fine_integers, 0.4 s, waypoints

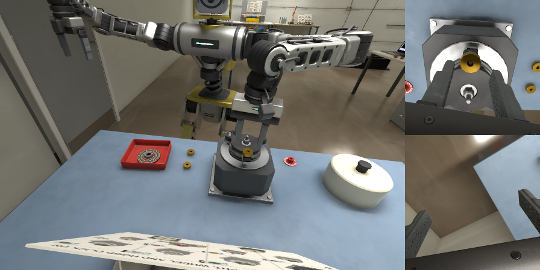R 350 -420 332, 0 0 -100, 7 100 0, 110. L 456 265 203, 0 -1 -100, 6 -100 1, 44. Base. Camera 875 290 498, -77 -29 -57, -37 93 2
35037,-42014,33192,-1147,-31364,-27,11000,45648,26477,20266,31339,944,46,4448,0,0,0

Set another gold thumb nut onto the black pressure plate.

35059,-42026,33178,-1146,-31361,-29,11000,44819,20411,22046,29241,11335,-63,4448,9,-6,-3
